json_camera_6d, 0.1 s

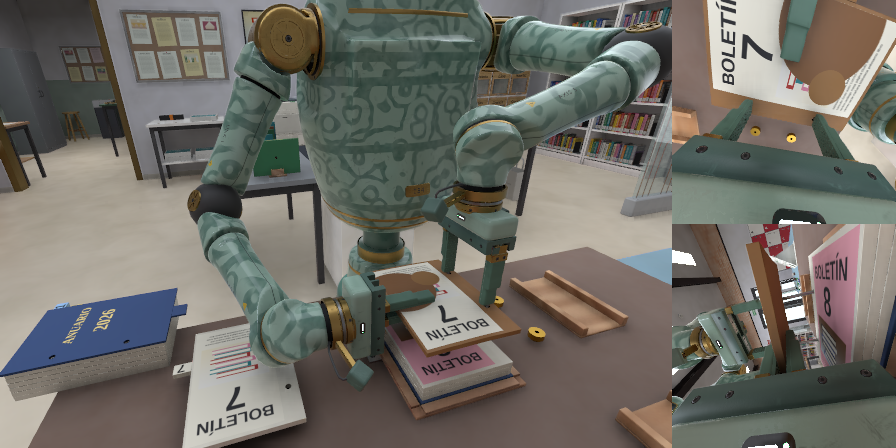R 131 116 502, 96 -14 25, 3 92 39, 7. L 202 85 522, 3 92 40, -29 -37 88, 85. Base. Camera 403, -3 -92 -40
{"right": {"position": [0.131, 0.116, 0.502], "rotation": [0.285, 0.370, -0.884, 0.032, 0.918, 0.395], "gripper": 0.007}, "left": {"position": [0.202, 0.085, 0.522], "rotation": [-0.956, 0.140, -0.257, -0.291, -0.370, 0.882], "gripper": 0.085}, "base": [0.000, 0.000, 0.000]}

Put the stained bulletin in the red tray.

{"right": {"position": [0.131, 0.116, 0.502], "rotation": [0.285, 0.370, -0.884, 0.032, 0.918, 0.395], "gripper": 0.006}, "left": {"position": [0.219, 0.075, 0.526], "rotation": [-0.968, 0.122, -0.221, -0.251, -0.372, 0.894], "gripper": 0.085}, "base": [0.000, 0.000, 0.000]}
